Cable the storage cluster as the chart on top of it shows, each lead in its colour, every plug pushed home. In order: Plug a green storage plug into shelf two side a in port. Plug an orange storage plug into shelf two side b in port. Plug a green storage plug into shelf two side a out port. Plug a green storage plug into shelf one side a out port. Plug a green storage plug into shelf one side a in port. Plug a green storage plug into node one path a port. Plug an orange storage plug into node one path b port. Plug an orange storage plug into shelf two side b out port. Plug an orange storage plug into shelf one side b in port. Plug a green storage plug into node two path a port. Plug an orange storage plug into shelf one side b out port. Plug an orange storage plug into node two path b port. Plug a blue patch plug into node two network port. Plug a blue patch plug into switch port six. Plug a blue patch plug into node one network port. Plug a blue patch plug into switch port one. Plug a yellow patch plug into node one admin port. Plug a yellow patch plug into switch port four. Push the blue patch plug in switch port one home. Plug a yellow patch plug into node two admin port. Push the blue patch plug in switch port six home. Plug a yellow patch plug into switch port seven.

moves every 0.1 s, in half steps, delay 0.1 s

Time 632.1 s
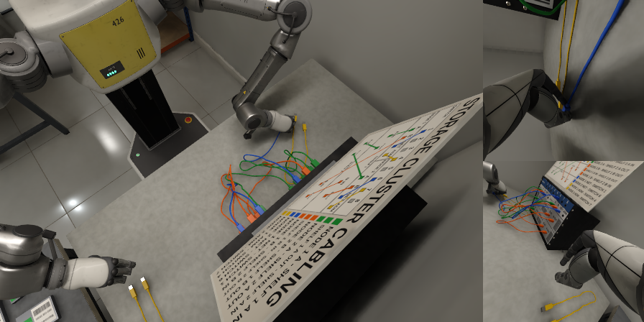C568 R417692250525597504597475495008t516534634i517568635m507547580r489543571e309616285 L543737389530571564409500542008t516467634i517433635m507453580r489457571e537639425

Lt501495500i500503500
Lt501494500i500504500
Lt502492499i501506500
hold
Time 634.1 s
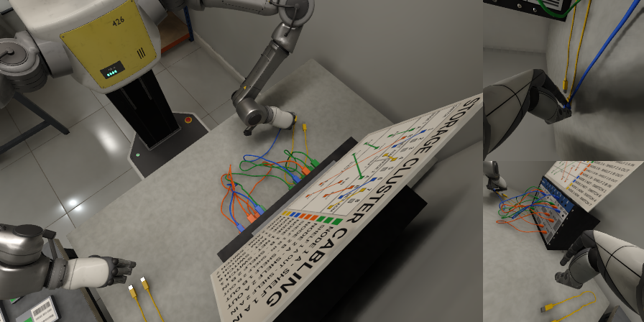C568 R417692250525597504597475495008t516534634i517568635m507547580r489543571e309616285 L543731390530571564409500542000t517461635i518438637m507452570r489455562e537635427

Lt502485495m500499498r500498499
L498488502t502482494i502519493
L498470502502500500500t502482494
L498456494504508504500t502481493e502466502
L496454482508520512500t502481493e502452502
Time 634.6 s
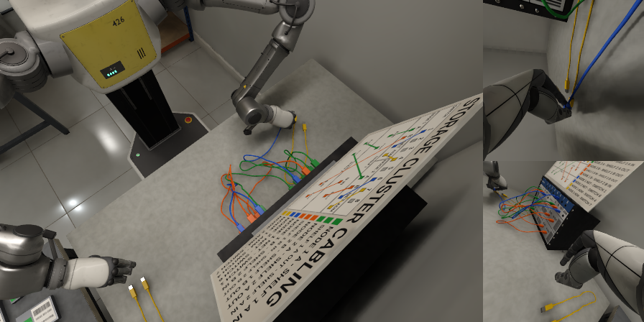C568 R417692250525597504597475495008t516534634i517568635m507547580r489543571e309616285 L543727389530571564410499543000t517461635i517438636m507451568r489453560e538631428

L492452468514532520500t502481494
L489446454520544528500t502482494
L487442448526552532500t503478492i504523490
L487440448528554530500t503475490i505526488
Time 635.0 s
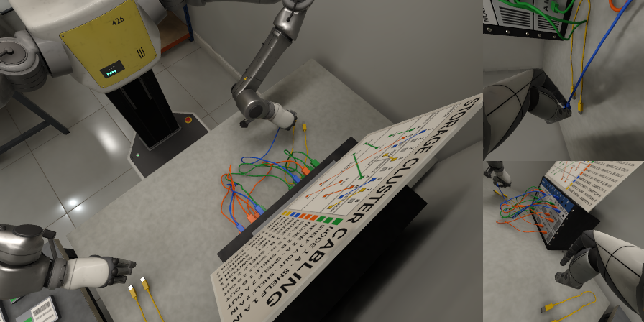C568 R417692250525597504597475495008t516534634i517568635m507547580r489543571e309616285 L542717383535568564423483561000t517461635i517438637m507451568r489453560e537622429

L485440448532554526500t504471488i504530486e486440476
L485440446536554523500t504468486i501532484e481440464
L483440446538554519500t505465483i505534482e479446460
L483440448538554515500t506463482i507536480e477452456
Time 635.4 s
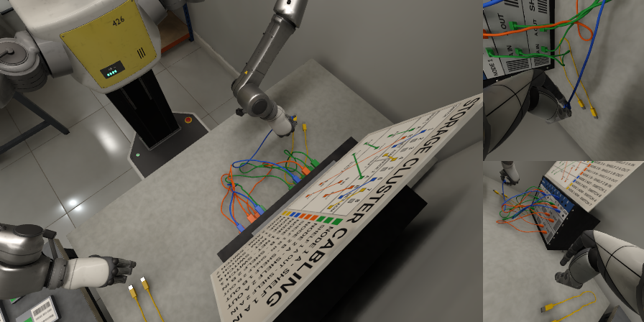C568 R417692250525597504597475495008t516534634i517568635m507547580r489543571e309616285 L539704371548560563458452577000t517461635i518439636m507451568r489453560e535609425

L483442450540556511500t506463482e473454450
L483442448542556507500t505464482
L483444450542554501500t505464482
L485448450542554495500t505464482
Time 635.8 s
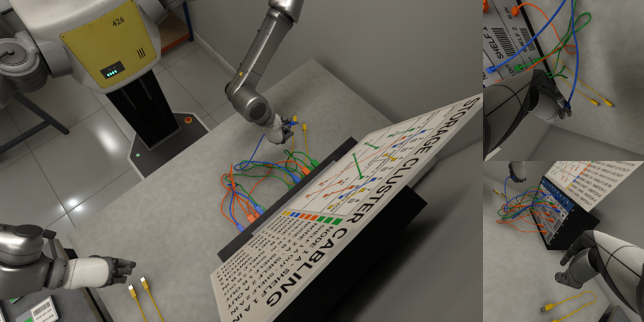C568 R417692250525597504597475495008t516534634i517568635m507547580r489543571e309616285 L536690357571545554498425566000t517460635i517439636m507451568r489453560e527596412

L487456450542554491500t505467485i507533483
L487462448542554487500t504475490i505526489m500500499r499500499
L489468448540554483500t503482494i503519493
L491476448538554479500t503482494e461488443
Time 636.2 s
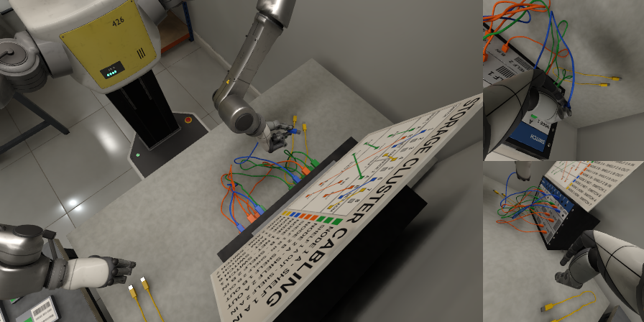C568 R417692249525597504597475495008t516534634i517568635m507547580r489543571e309616285 L534680344592525531513408536000t517460635i517438636m507451567r489453560e520592400

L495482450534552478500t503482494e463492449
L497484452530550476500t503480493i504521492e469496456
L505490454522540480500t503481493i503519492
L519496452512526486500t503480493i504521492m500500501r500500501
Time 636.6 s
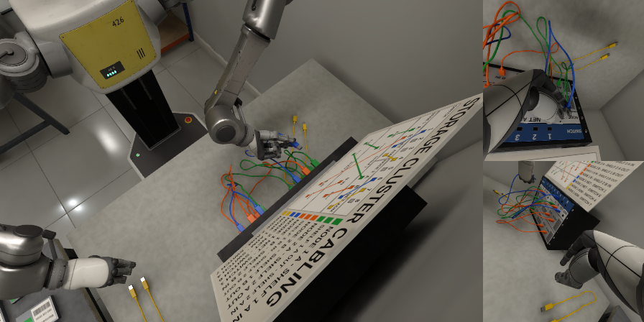C568 R417692249525597504597475495008t516534634i517568635m507547580r489543571e309616285 L534676333600507502506401511000t517461635i517438636m507451567r488453559e514590392

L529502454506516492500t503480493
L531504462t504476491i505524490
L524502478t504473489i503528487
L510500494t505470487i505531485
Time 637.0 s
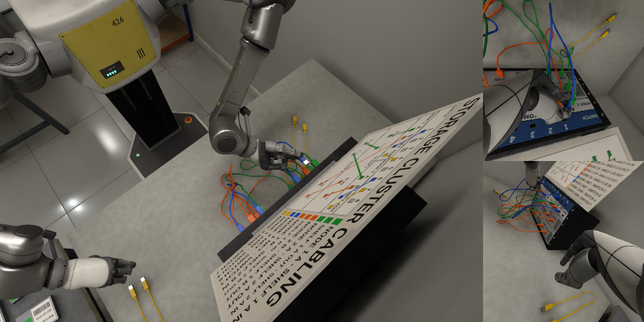C568 R417692249525597504597475495008t516534634i517568635m507547580r489543571e309616285 L539675322599500489500400504000t517461635i518438637m507451568r488453560e512593387

Lt505471488i506529486
Lt504480492i504521491m500500499r500500499
Lt503482494i503519493
hold
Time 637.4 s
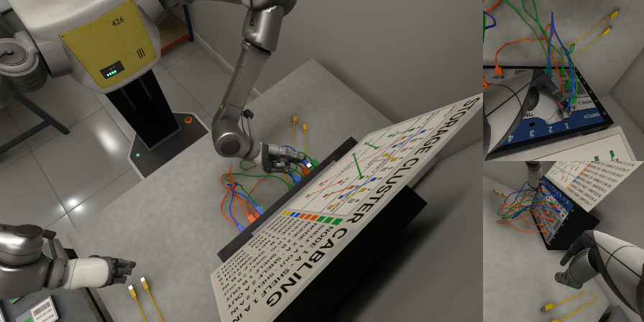C568 R417692250525597504597475495008t516534634i517568635m507547580r489543571e309616285 L540676321599500488500400504000t517460635i518439636m507451568r488453560e512594387

Li500520492
hold
hold
hold
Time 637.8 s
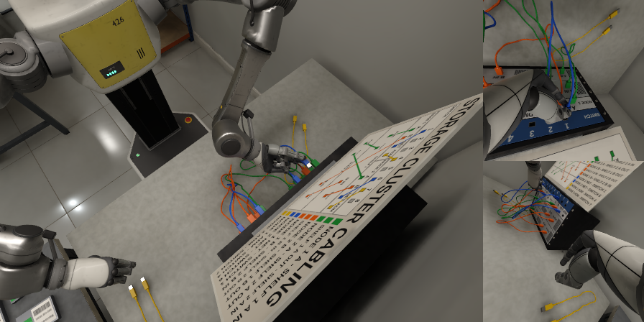C568 R417692249525597504597475495008t516534634i517568635m507547580r489543571e309616285 L540676321599500488500400504000t517461635i518438637m507451567r488453559e512594387

hold
hold
hold
hold
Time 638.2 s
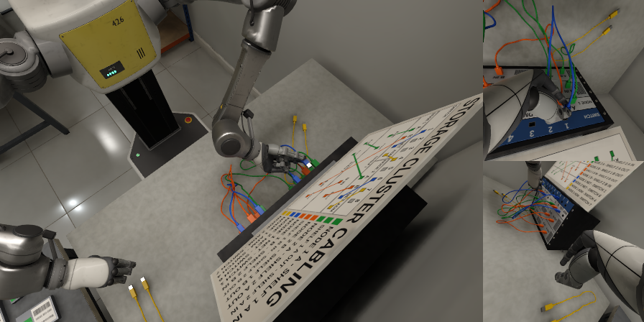C568 R417692249525597504597475495008t516534634i517568635m507547580r489543571e309616285 L540676321599500488500400504000t517461635i518438637m507451567r488453559e512594387

hold
hold
hold
hold
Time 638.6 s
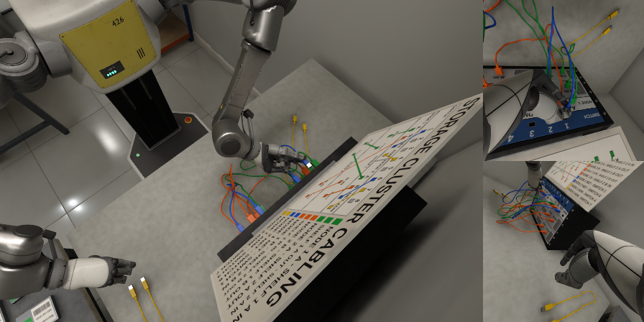C568 R417692249525597504597475495008t516534634i517568635m507547580r489543571e309616285 L540676321599500488500400504000t517461635i518438637m507451567r488453559e512594387

L506498498500500502500
L512496494498500506500
L514496494
L512498494
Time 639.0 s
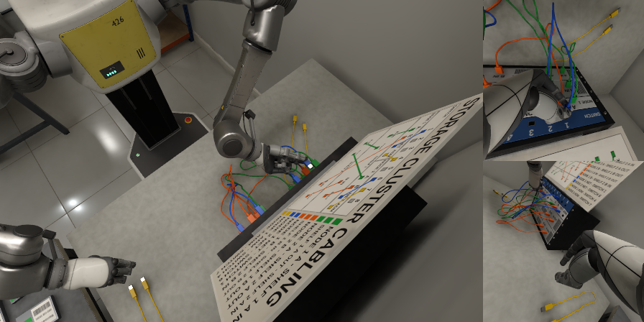C568 R417692249525597504597475495008t516534634i517568635m507547580r489543571e309616285 L541676320599502488502400505000t517461635i518438637m507451567r488453559e513594388

L510498492
L508498494
L508498494t505478492i503523490m500500501r500500501
Lt506475490i504526488
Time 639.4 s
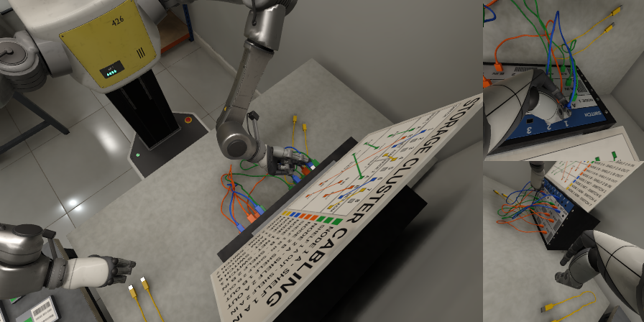C568 R417692250525597504597475495008t516534634i517568635m507547580r489543571e309616285 L543675319599502489503400505000t517461635i518438636m507451567r488453559e513595388

Lt506471488i504529486
Lt507468486i506531485
Lt507465483i507534482
Lt507463482i507536481
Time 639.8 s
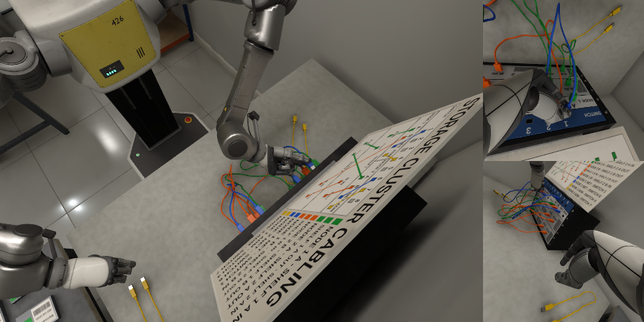C568 R417692250525597504597475495008t516534634i517568635m507547580r489543571e309616285 L543676319599502489503400505000t517461635i518439636m507451568r488453560e513595388

hold
hold
hold
hold
